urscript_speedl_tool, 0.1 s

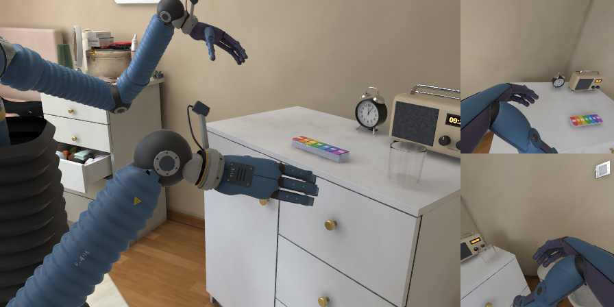R 96 293 675, 53 48 70, 82 -9 -56, 75, tips 15 -4 143, 23 86 142, 6 86 142, -10 87 137. L -6 147 1319, 50 67 -55, -69 -7 -72, 116, tips 15 27 139, 23 -111 142, 6 -111 142, -11 -111 137. Camera 593, 0 33 94, 100 0 0

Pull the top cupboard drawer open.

speedl(in_tool([-0.052, -0.058, 0.230, -0.24, 0.00, 0.15]), a=5) # right
rq_move(115) # right
set_thumb([0.000, 0.020, 0.009]) # right
set_index([0.000, -0.042, 0.000]) # right
set_middle([0.000, -0.036, 0.000]) # right
set_ring([0.000, -0.032, 0.000]) # right
speedl(in_tool([-0.004, -0.002, -0.004, 0.00, 0.00, 0.00]), a=5) # left
rq_move(0) # left
set_thumb([0.000, 0.000, 0.000]) # left
set_index([0.000, 0.000, 0.000]) # left
set_middle([0.000, 0.000, 0.000]) # left
set_ring([0.000, 0.000, 0.000]) # left
